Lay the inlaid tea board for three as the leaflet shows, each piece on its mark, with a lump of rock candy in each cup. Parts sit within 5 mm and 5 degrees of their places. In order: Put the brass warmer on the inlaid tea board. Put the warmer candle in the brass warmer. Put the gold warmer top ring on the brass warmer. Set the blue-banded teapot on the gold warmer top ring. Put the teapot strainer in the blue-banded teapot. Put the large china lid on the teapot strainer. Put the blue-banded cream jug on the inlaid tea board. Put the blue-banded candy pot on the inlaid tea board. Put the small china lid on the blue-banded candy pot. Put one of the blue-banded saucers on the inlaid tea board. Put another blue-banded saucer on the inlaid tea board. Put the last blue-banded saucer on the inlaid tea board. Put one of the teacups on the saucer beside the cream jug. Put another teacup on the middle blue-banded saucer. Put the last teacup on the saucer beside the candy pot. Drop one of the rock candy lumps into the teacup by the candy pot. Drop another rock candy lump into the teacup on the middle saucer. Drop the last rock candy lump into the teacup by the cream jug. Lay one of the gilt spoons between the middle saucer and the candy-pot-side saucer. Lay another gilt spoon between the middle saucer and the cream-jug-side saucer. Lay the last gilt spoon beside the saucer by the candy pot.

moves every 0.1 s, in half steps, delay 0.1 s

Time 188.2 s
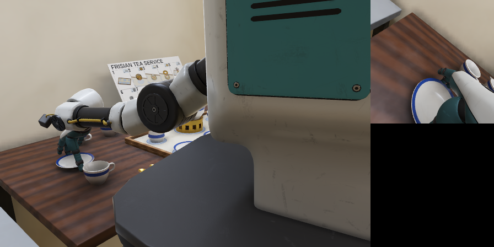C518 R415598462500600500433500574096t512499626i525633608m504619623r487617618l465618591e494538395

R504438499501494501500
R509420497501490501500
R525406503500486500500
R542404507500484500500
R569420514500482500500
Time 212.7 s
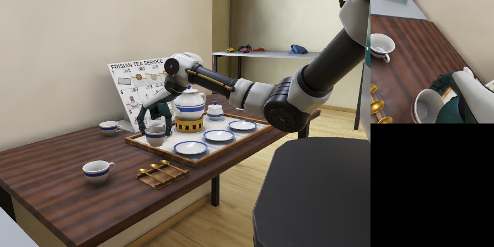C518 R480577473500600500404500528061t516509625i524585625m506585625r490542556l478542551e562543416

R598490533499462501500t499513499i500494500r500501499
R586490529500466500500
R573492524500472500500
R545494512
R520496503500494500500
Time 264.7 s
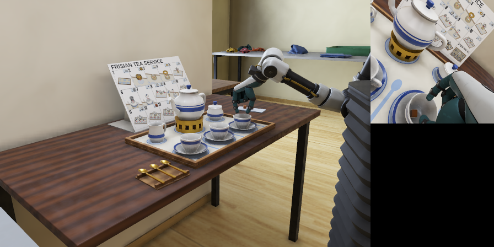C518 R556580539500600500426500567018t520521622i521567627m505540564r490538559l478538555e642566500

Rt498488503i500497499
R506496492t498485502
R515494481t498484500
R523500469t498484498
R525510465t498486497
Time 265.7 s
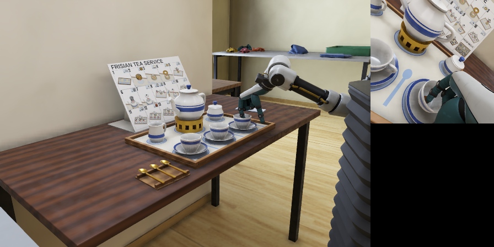C518 R560586533500600500425500567049t515488623i521563626m505540564r490538559l478538555e648569492

R500508497
hold
hold
R497498500
R496500501
R496502501
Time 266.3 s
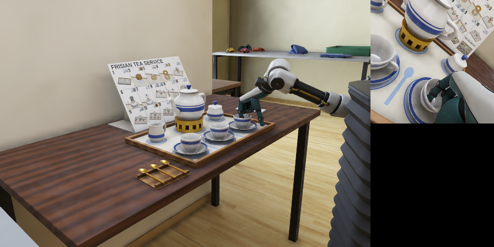C518 R560589534500600500425500567049t515488623i521563626m505540564r490538559l478538555e649569492

R499504501
hold
hold
Ri500501499
hold
hold
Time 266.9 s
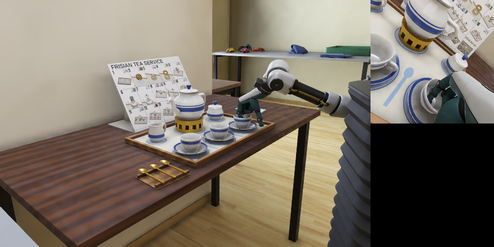C518 R560590534500600500426500567049t515488623i521563625m505540564r490538559l478538555e649569492

Ri499501500
Ri499500500
R500498500i499500501
R500498503i500499501
R498498504i501498501
R500498506i502499501
R500500506i502501501
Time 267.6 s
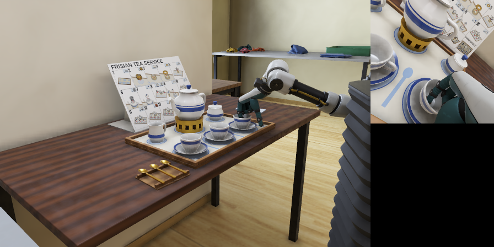C518 R560590535500600500426500567048t515488623i521561626m505540564r490538559l478538555e649568493

R501500504i502504501
R501500504i500507500
R501500504i498507500
Ri497507499
Ri496505499
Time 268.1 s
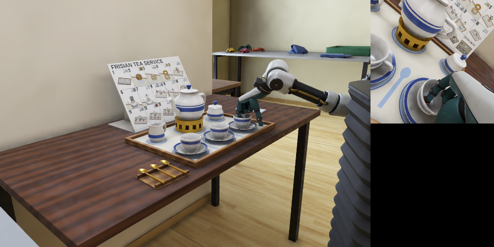C518 R560590536500600500426500567050t515488623i521565625m505540564r490538559l478538555e649568495

Ri497502500
Ri499498501
Ri503493501
hold
R500498500i503493500
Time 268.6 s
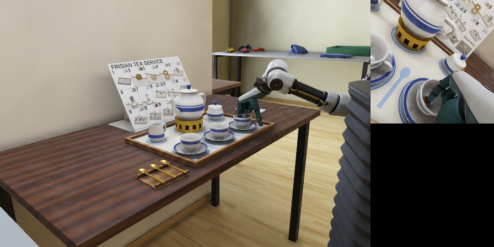C518 R560590537499600500426500567049t515488623i520564626m505540564r490538559l478538555e649568496

R499496501i503495500
R497496503i502498500
R497494503i501503500
R499488501i498507500
R500480500i497507500
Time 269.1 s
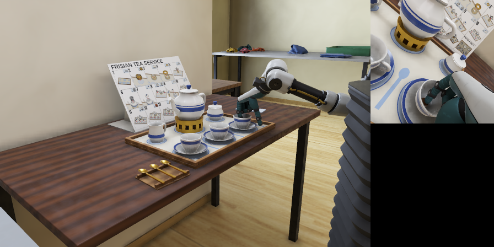C518 R559589537500600500426500567047t515488623i523560625m505540564r490538559l478538555e649568496

R500468500i498503500
R501460499i499500500
R500456497
R500458497i500499500
R500470497
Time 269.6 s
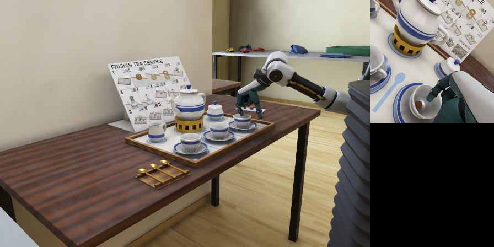C518 R559583538500600500425500567049t515488623i521564625m505540564r490538559l478538555e647567498

hold
hold
hold
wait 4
R507508485
R515520472
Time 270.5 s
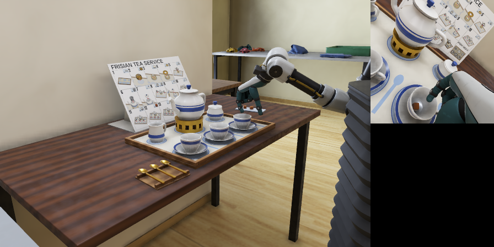C518 R559579538500600500426500567049t515488623i521564625m505540564r490538559l478538555e645567499

R515536472
R509542486
R503542497
R500530500
R499514499
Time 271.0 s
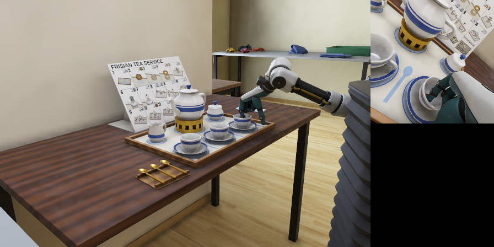C518 R562589534500600500425500567049t515488623i521564625m505540564r490538559l478538555e650569493

hold
Ri501500500
hold
Ri501501501
hold
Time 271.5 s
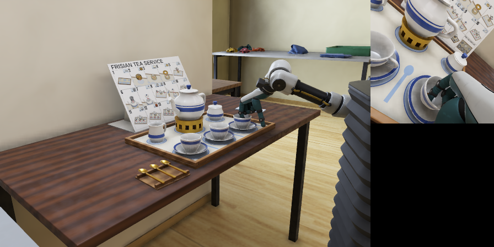C518 R561590534500600500426500567048t515488623i521563625m505540564r490538559l478538555e651569492

Ri500502501
Ri499503501
hold
Ri499503500
hold
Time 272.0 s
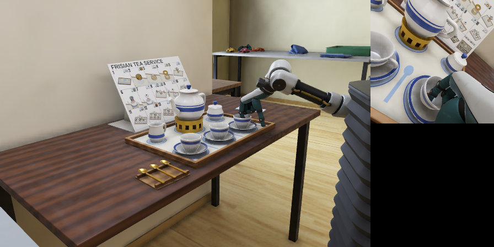C518 R561589534499600500426500567049t515488623i521564626m505540564r490538559l478538555e651569492

Ri500502499
hold
R500498500i501501500
R499498501i502499500
R497498503i502498501
R497498503i501496501
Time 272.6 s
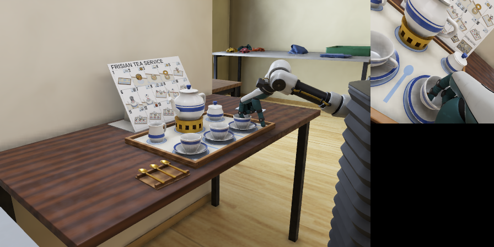C518 R561590534500600500426500567049t515488623i522563625m505540564r490538559l478538555e651569493

R499498501i500496501
Ri498499501
Ri497503500
Ri497507500
Ri497507500
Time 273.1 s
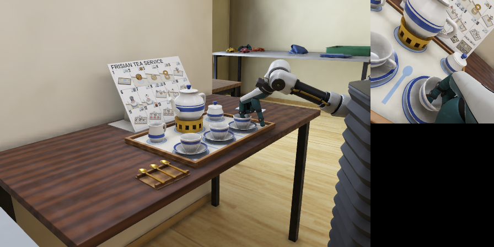C518 R561590535500600500426500567047t515488623i520560625m505540564r490538559l478538555e650569493

R500498500i499507499
Ri502507500
Ri504505500
Ri504500501
R500498497i503493501
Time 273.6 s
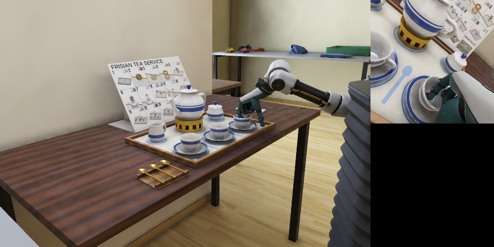C518 R561590535500600500426500567051t515488623i521569625m505540564r490538559l478538555e650569494

hold
Ri500493500
Ri498493499
Ri497496499
Ri497501500
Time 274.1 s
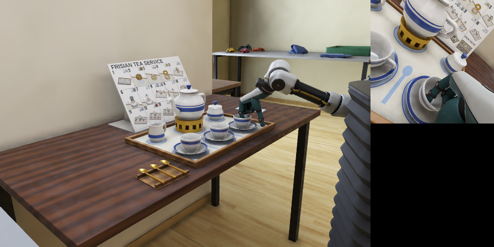C518 R561590535500600500426500567046t515488623i522558625m505540564r490538559l478538555e650569494

Ri498505500
Ri500505501
hold
Ri501502500
hold
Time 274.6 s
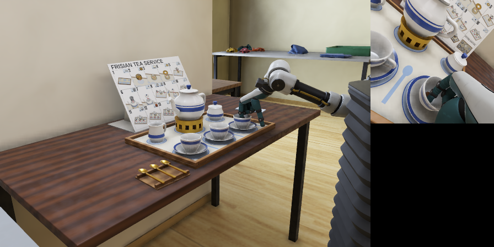C518 R561590535500600500426500567048t515488623i520563626m505540564r490538559l478538555e650569494

hold
R500496500
R499496501
hold
R497496500
R496498501
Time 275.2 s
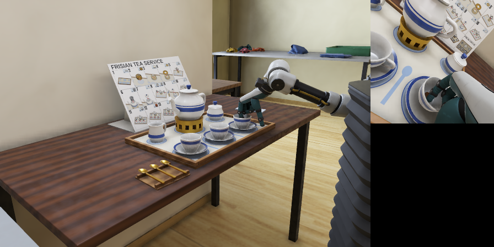C518 R561590535500600500426500567049t515488623i521564625m505540564r490538559l478538555e650568494

hold
hold
hold
R500490497500508500500
R496484496500518500500
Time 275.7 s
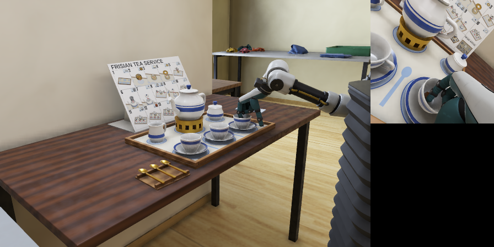C518 R560590536500600500426500567049t515488623i521564625m505540564r490538559l478538555e650568494

R493484493500528500500
R489488491501536499500
R489494491501538499500
R486496491500540500500
R487498493500540500500
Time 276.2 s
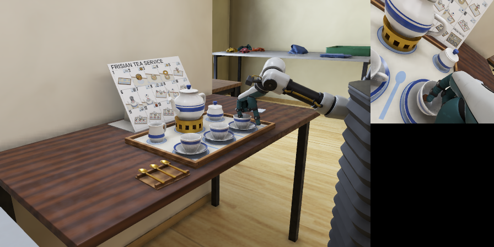C518 R558587535500600500443500582049t515488623i521564625m505540564r490538559l478538555e642568487

R487496493500540500500
R487498493501538499500
R487500493501536499500
R489506494500524500500
R494512497500512500500
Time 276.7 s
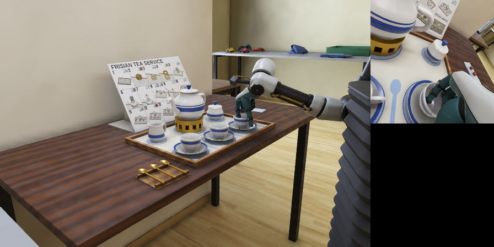C518 R555588533500600500472500596049t515488623i521564625m505540564r490538559l478538555e632566481

hold
hold
R500498497
hold
hold
